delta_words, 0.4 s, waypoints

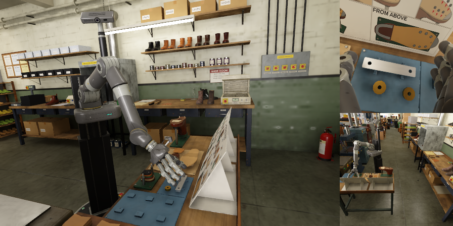R 19 481 858, 72 63 -28, -21 -18 -96, 148, tips 0 -86 176, 30 85 178, 0 85 178, -30 85 178. Base. Camera 1367, -1 21 98, 100 7 0

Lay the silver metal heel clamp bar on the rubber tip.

R right 5 down 3 near 2 cw 1t500500500i500500499m500500499r500500500 B500500500
